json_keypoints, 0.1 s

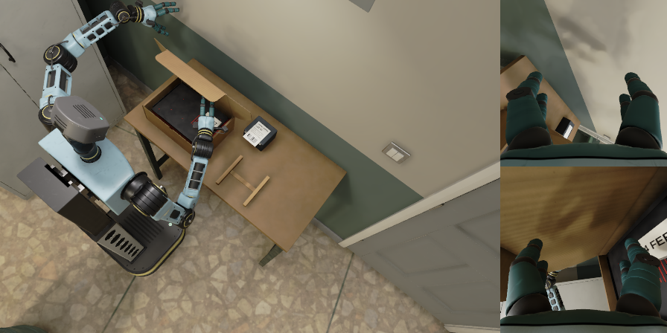R 534 -93 225, 79 59 -16, -13 -9 -99, 112, tips 19 -66 131, 19 66 131, -19 66 131, -19 -66 131. L 724 302 301, 80 -37 -47, 43 -19 88, 112, tips 18 66 131, 19 -66 131, -19 -66 131, -19 66 131. Base. Camera -50 -628 1486, 35 17 -92, 62 -78 10
{"right": {"points": [438.3, -163.5, 244.1, 542.1, -87.1, 290.3, 525.2, -99.0, 160.2], "thumb": [18.6, -65.6, 131.4], "index": [18.6, 66.0, 131.0], "middle": [-18.6, 66.2, 130.7], "ring": [-18.6, -66.0, 131.0]}, "left": {"points": [628.1, 345.7, 358.1, 752.6, 288.9, 359.4, 695.8, 314.4, 243.3], "thumb": [18.4, 65.8, 131.1], "index": [18.6, -65.9, 130.9], "middle": [-18.6, -66.4, 131.4], "ring": [-18.6, 65.9, 131.1]}, "base": [0.0, 0.0, 0.000]}

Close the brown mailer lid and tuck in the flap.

{"right": {"points": [473.5, -149.2, 271.4, 589.0, -84.9, 306.6, 561.4, -100.0, 178.7], "thumb": [18.6, -65.6, 131.3], "index": [18.6, 66.1, 131.2], "middle": [-18.6, 66.3, 130.6], "ring": [-18.6, -66.2, 131.2]}, "left": {"points": [627.9, 346.0, 358.1, 752.4, 289.0, 359.5, 695.7, 314.6, 243.4], "thumb": [18.4, 65.7, 131.1], "index": [18.6, -65.8, 131.0], "middle": [-18.6, -66.8, 131.2], "ring": [-18.6, 65.8, 131.1]}}
